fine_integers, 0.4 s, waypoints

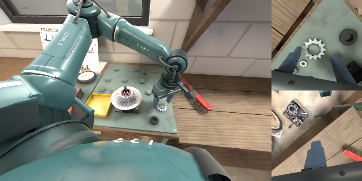R 361 -268 194, 0 0 -100, 0 100 0, 0. L 384 84 46, 0 1 -100, -83 55 0, 66. Base. Head 33 45. Camera 97 45 391, 59 39 -71, 55 -84 0
36062,-26767,19442,-50,31411,8,0,38368,8384,4634,-14873,27651,85,6595,0,0,0,5800,7860

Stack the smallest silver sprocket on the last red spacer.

36064,-26772,19438,-48,31412,10,0,38967,8005,2283,-14879,27654,85,6595,-5,-2,1,5774,7858
